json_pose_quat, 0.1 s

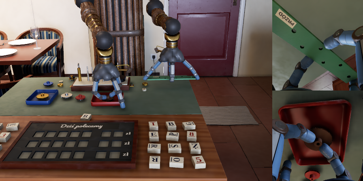R 700 -32 779, 0 0 -100, 62 -78 0, 19, tips 0 -20 162, 117 0 177, 0 19 161, -117 0 177. L 544 297 804, -1 0 -100, -100 8 0, 35, tips 0 30 163, 139 0 164, 0 -25 163, -137 0 164. Base. Camera 2003 87 1337, -93 1 -37, 3 100 -3
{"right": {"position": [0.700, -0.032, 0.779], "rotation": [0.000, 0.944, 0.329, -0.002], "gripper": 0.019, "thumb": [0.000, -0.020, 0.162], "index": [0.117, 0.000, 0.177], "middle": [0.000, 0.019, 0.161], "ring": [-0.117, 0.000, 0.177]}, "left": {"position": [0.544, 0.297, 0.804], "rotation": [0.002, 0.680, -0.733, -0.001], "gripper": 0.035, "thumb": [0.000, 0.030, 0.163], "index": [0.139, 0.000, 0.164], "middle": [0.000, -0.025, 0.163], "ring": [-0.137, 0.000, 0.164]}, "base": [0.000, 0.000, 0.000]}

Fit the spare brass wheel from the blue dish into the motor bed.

{"right": {"position": [0.700, -0.034, 0.794], "gripper": 0.020, "thumb": [0.000, -0.021, 0.162], "index": [0.124, 0.000, 0.173], "middle": [0.000, 0.019, 0.162], "ring": [-0.123, 0.000, 0.173]}, "left": {"position": [0.543, 0.297, 0.804], "rotation": [0.002, 0.680, -0.733, -0.002], "gripper": 0.020, "thumb": [0.000, 0.015, 0.153], "index": [0.131, 0.000, 0.170], "middle": [0.001, 0.000, 0.144], "ring": [-0.130, 0.000, 0.169]}}
